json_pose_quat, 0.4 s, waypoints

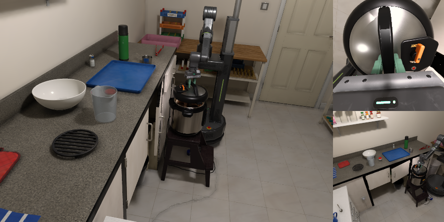R 157 604 873, 0 0 -100, 90 44 0, 26. Base. Camera 205 2341 1640, 6 -86 -50, -99 -11 6
{"arm": {"position": [0.157, 0.604, 0.873], "rotation": [0.001, -0.528, -0.849, 0.000], "gripper": 0.026}, "base": [0.000, 0.000, 0.000]}

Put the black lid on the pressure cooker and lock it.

{"arm": {"position": [0.158, 0.606, 0.850], "gripper": 0.000}}
